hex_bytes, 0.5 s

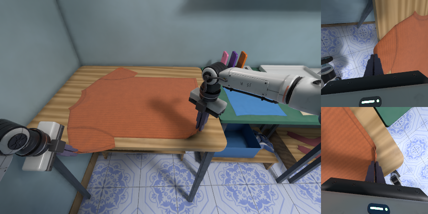R 170 500 425, 0 100 0, 67 1 -74, 4. L -320 492 297, 1 91 41, 3 -41 91, 3. Base. Head 2 42. Camera 1332, 0 67 74, 100 0 0

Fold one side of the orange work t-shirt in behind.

74990A8047FA7FA7F3FDB7C56EC74D98E802800FFF800800800800800
